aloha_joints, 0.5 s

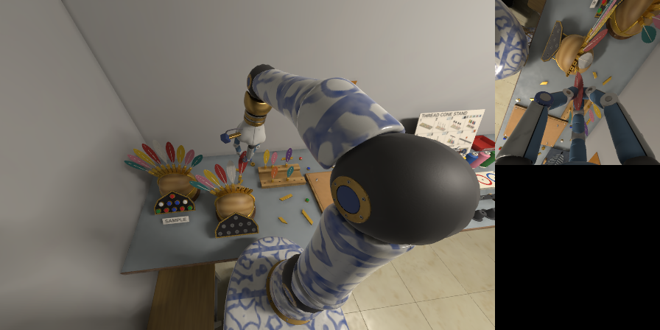R joints -23 -1 -13 103 10 75 9, 416 108 1206, 3 17 -98, 100 -1 3, 0, tips 0 -6 146, 4 5 145, -5 5 145. Torso joints 587. Base. Camera 18 143 1609, 67 -7 -74, -11 -99 0
[-0.405, -0.019, -0.221, 1.796, 0.169, 1.308, 0.150, 0.00, 0.000, -0.006, 0.146, 0.004, 0.005, 0.145, -0.005, 0.005, 0.145, 0.587, 0.000, 0.000, 0.000]

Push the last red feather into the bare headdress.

[-0.405, -0.019, -0.216, 1.877, 0.177, 1.230, 0.177, 0.44, 0.000, 0.034, 0.109, -0.036, -0.021, 0.088, 0.036, -0.021, 0.089, 0.587, 0.000, 0.000, 0.000]
